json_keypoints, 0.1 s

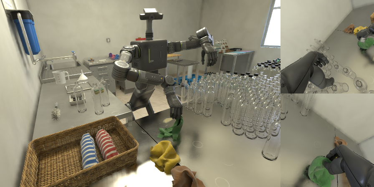R 497 -189 115, 5 -2 -100, 95 -31 5, 0, tips 18 45 122, 19 60 126, 3 57 125, -13 52 121, -28 54 109. L 438 149 383, 0 0 -100, -92 39 0, 51, tips 15 -14 124, 21 -80 125, 4 -80 125, -13 -81 122, -27 -83 110. Base. Camera 1037 -816 604, -77 52 -38, 57 82 -4
{"right": {"points": [491.0, -187.3, 234.9, 487.1, -186.4, 114.6, 506.1, -192.5, 115.6], "thumb": [17.6, 45.5, 121.6], "index": [19.4, 60.1, 126.1], "middle": [3.2, 57.2, 125.0], "ring": [-12.6, 51.7, 121.2], "little": [-27.5, 54.0, 109.0]}, "left": {"points": [438.1, 149.3, 503.0, 405.4, 162.9, 382.9, 471.2, 135.1, 383.1], "thumb": [14.5, -13.7, 124.0], "index": [20.9, -79.9, 124.8], "middle": [3.9, -80.4, 125.0], "ring": [-12.9, -80.7, 121.9], "little": [-27.1, -83.0, 109.6]}, "base": [0.0, 0.0, 0.000]}

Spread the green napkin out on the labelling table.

{"right": {"points": [500.9, -161.9, 213.8, 497.1, -160.9, 93.5, 516.1, -167.0, 94.5], "thumb": [18.5, 66.8, 110.4], "index": [19.6, 40.3, 118.1], "middle": [4.1, 49.1, 121.3], "ring": [-12.6, 52.5, 121.2], "little": [-27.6, 54.3, 109.0]}, "left": {"points": [438.2, 149.4, 502.7, 405.6, 163.0, 382.6, 471.4, 135.2, 382.9], "thumb": [14.7, -14.1, 123.9], "index": [20.9, -80.1, 124.8], "middle": [3.9, -80.5, 125.0], "ring": [-12.8, -80.9, 121.9], "little": [-27.0, -83.0, 109.7]}, "base": [0.2, 0.0, 0.000]}
